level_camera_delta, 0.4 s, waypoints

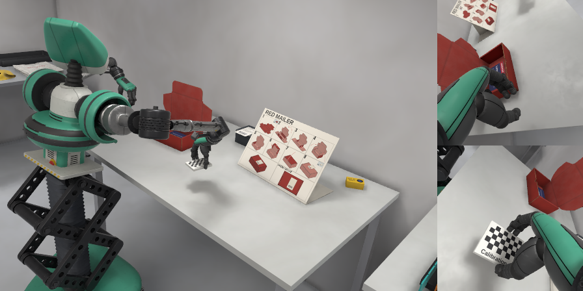R -29 738 1433, 0 100 1, -55 -1 83, 65, tips 16 7 124, 24 87 125, 7 87 125, -10 42 56, -22 42 51. L -442 679 1935, -1 100 -1, -88 0 48, 26, tips 15 -26 124, 24 -67 125, 6 -67 126, -10 -40 66, -21 -39 60. Base. Camera 858, 3 42 91, 100 -6 0

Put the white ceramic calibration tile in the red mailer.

R466501641499547500485t501515499i500493500m500491499r500500500l501499501 L500500500500500500499t500500500i500501500m500500500r500500500l499500499 B500500500
